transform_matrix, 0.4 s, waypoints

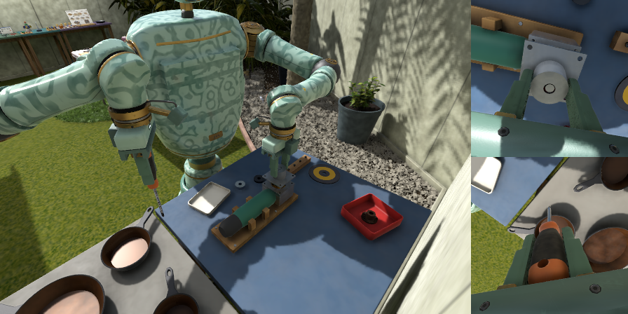R 399 -308 271, -1 -3 -100, 88 -47 1, 30. L 437 41 125, 0 0 -100, -11 99 0, 39. Base. Camera 830 -385 585, -67 46 -58, 60 80 -5
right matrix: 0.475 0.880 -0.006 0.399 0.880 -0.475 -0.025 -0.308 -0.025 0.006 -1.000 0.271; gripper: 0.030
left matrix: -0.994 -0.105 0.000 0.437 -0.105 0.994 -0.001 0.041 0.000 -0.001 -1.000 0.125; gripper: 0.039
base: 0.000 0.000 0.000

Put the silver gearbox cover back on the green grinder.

right gripper: 0.000
left matrix: -0.994 -0.106 0.001 0.437 -0.106 0.994 -0.001 0.041 -0.001 -0.001 -1.000 0.111; gripper: 0.000
